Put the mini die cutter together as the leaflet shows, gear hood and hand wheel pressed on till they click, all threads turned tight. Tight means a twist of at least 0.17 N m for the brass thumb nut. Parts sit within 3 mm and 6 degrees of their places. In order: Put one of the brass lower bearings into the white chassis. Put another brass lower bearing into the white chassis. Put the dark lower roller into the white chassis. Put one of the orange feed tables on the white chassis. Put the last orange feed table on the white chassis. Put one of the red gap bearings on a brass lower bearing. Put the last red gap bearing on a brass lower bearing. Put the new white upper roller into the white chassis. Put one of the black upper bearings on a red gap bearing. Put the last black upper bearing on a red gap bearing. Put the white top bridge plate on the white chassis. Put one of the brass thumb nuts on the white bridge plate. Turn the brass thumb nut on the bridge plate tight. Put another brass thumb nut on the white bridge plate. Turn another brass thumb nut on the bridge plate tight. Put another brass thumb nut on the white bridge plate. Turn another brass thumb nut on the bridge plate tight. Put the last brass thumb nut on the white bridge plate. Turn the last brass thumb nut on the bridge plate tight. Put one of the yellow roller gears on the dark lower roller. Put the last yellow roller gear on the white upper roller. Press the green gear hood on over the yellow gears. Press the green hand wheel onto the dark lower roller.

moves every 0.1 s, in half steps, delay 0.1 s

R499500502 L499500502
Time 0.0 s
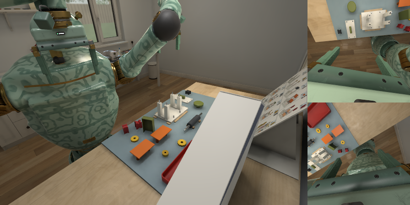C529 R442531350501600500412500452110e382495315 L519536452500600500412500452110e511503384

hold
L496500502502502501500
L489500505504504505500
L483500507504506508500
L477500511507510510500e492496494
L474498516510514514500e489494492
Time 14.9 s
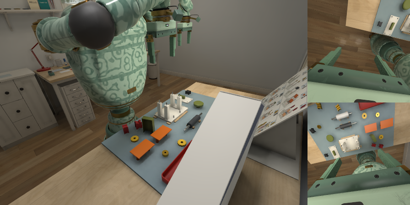C529 R507533393501600500430501428110e466501337 L551538513500600500432500427101e521434469

R439544427500516500500 L529542405498504499500e529546405
R438544426499516502500 L530544403498504499495e515540417
R436544425500516503500 L531544402498506499500e504532439
R436546425500516503500 L531544402498506499494e499528450
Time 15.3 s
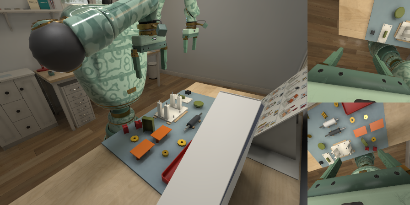C529 R495542378501600500423501436110e451509324 L557547493499600500430500429090e527442451

R439546424500516500500 L531544402e499528453
R439544424500516500500 L531544402498504499494
R438544426499516502500 L531544402498506499500
R438546426499516502500 L531544402498506499495
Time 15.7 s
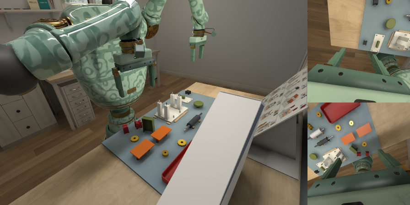C529 R482552362501600501416502445110e428515316 L563557473499600500428500431078e527449440

R438546426499516502500 L533544403498504499500
R438544426500516500500 L533542403498504499494
R439544424500516500500 L534542401498506499500e501540464
R439544424500516500500 L532544400498506499494
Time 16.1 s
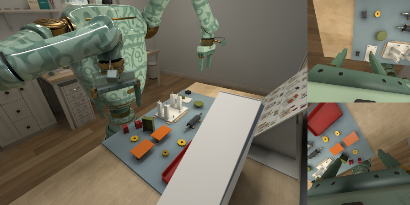C529 R469562346501600501410501455110e404518315 L570567453499600501425500434067e527458429

R439544427499516502500 L532544400498504499500
R443542432499516502500 L533542403498504499495e496560458
R454534445500512500500 L533542403500506497500
R466524458498508499500 L534544401500506497494
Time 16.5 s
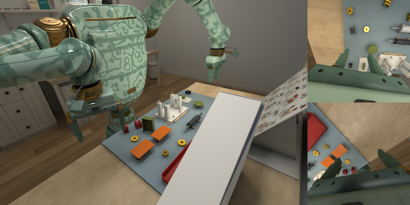C529 R456571331500600501406501466110e385517319 L576576433499600501423500436056e527469421

R482512477497506500500 L534544401498504499500
L533544403498504499494
R502498501500500500500 L534542404498506499500
L534542401498506499495
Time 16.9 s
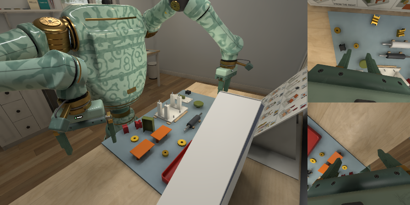C529 R452575325500600500404500470110e379516321 L582586413499600501421500439044e528483415

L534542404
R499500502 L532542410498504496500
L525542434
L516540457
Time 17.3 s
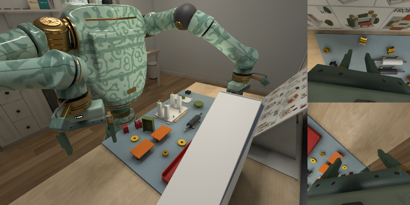C529 R452575325501600500405501470110e379516321 L589595393499600500419500442039e533500415

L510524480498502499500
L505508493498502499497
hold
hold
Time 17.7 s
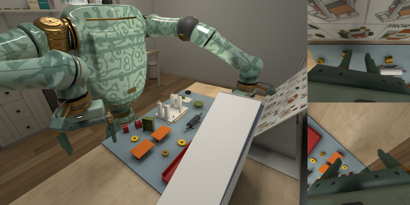C529 R452575325501600500405501470110e379516321 L591601387500600500418500443036e536508416

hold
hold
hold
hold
